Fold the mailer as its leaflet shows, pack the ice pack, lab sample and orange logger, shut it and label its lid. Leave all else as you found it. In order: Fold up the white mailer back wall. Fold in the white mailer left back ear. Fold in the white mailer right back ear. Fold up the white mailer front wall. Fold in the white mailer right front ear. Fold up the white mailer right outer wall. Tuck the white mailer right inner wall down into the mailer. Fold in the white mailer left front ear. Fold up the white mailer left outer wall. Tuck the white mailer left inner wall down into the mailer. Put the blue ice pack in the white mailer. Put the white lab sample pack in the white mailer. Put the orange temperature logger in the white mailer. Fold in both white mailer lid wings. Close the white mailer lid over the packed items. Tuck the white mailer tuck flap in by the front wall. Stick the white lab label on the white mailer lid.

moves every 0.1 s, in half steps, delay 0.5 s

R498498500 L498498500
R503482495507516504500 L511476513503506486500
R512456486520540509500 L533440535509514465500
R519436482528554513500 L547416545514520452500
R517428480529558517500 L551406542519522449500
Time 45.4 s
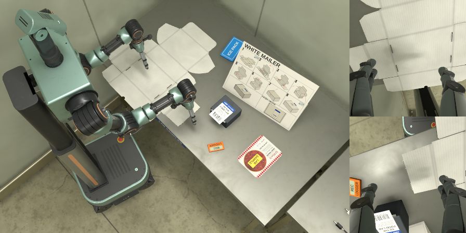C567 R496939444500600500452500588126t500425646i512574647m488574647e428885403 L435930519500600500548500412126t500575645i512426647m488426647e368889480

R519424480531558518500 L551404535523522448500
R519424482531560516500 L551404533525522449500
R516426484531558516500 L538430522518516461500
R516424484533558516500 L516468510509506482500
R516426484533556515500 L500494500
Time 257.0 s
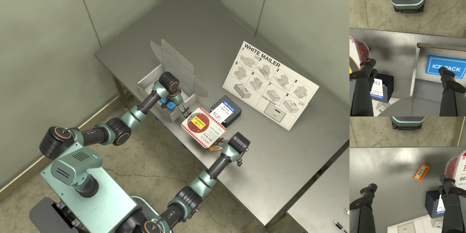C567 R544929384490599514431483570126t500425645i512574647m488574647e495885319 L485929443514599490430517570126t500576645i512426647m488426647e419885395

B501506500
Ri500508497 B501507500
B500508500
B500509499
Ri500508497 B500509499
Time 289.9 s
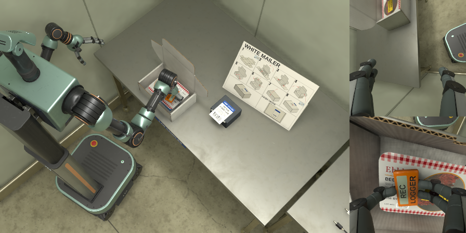C567 R477949469504599510416498554037t500472629i512525630m488525631e432902397 L375916517557582502431550447126t500575645i512426647m488426647e305907456

R492440492t500494506i500508507m500509506
R484432484t500496505
R472428472
R465434467
R475462477
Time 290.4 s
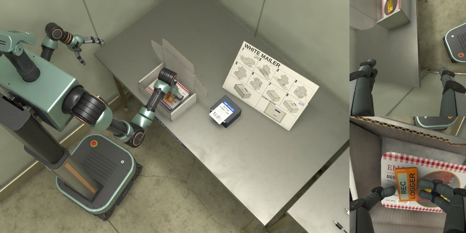C567 R477945469504599510416498554045t500467630i512529631m488529632e433901397 L375916517557582502431550447126t500575645i512426647m488426647e305907456

R492486492
R498498500t500499501
hold
hold
hold
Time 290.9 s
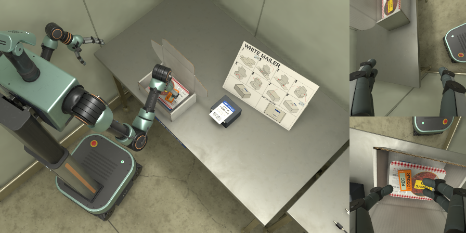C567 R471928464504599510416498554058t500463636i512537637m488538637e436900392 L375916517557582502431550447126t500575645i512426647m488426647e305907456

Rt500499501i500502501m500501501
Rt500490506i500510506m500509506
Rt500477510i500524510m500523510
Rt500470507i500529508m500529508
Rt500475502i500524503m500524503
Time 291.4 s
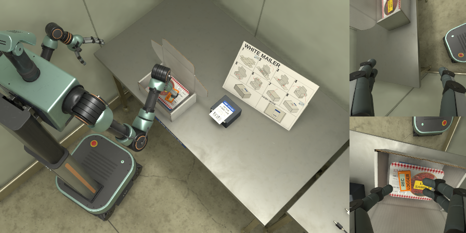C567 R470927463504599510416498554058t500462637i512537637m488538637e437900391 L375916517557582502431550447126t500575645i512426647m488426647e305907456

hold
Ri500506499m500506499
Rt500498500
Rm500501500
hold
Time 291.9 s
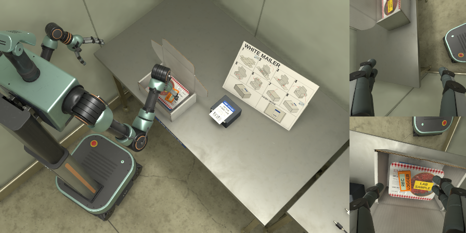C567 R470927463504599510416498554113t500434646i512565648m488565647e437900391 L375916517557582502431550447126t500575645i512426647m488426647e305907456

R491480510511506505500t500510500i500492500m500491500
R476450531529520517500t500512500i500488500m500488500
R462428546536530530500t500511500i500489500m500489500
R454418552536536536500t500508499i500489499m500489499
R455416557531536541500t500507500i500491500m500491500
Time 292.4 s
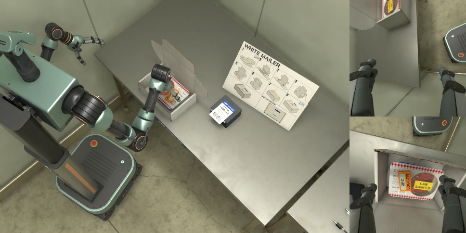C567 R470927463504599510416498554126t500425645i512574647m488574646e437900391 L375916517557582502431550447126t500575645i512426647m488426647e305907456

R460416560526536544500t500506500i500496500m500496500
R462418561524536543500t500501500m500499500
R460418560526534546500t500500501i500495500m500495500
R459420556526532546500t500499500i500498500m500498500
R456418551527532548500t500501500
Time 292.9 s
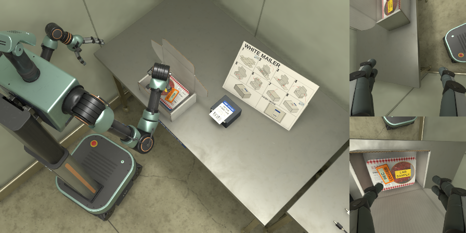C567 R462912475488593536435466567101t500440646i512557647m488557647e444896388 L375916517557582502431550447126t500575645i512426647m488426647e305907456

R453418546527530548500t500509500i500495500m500494500
R456420545525528548500t500503499i500501500m500501500
R458416543525528548500t500504500i500497500m500498500
R463412540525526549500t500498500i500502500m500503500
R474428529521520540500i500502500
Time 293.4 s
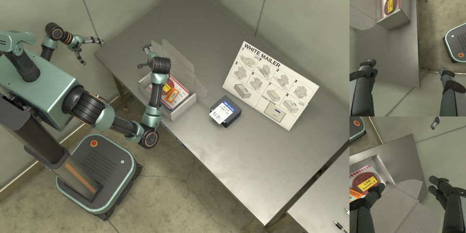C567 R451889492469571563480430569093t500442646i512553647m488553647e450893392 L375916517557582502431550447126t500575645i512426647m488426647e305907456

R487466511
R496492501503502505500
hold
hold
hold
